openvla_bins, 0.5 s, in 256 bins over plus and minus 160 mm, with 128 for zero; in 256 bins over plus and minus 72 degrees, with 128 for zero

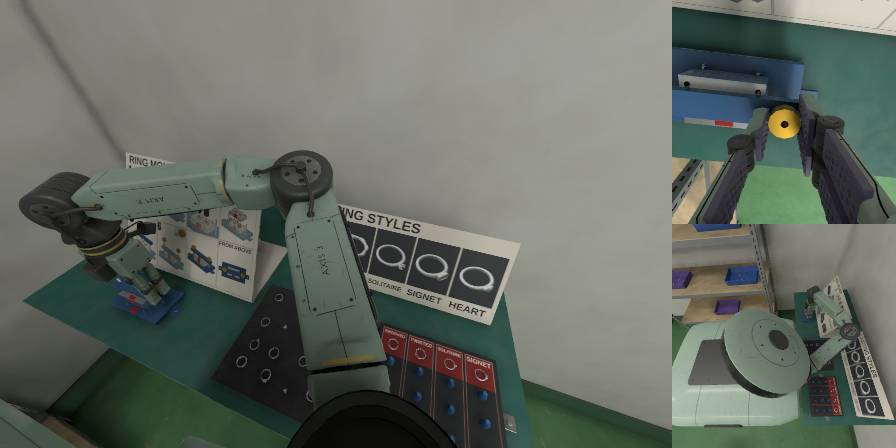R -413 148 521, 0 75 66, 97 16 -17, 25. Base. Head 20 42. Camera 1335, 0 -74 -67

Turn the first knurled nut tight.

127 129 128 128 91 94 84 128 128 128 128 128
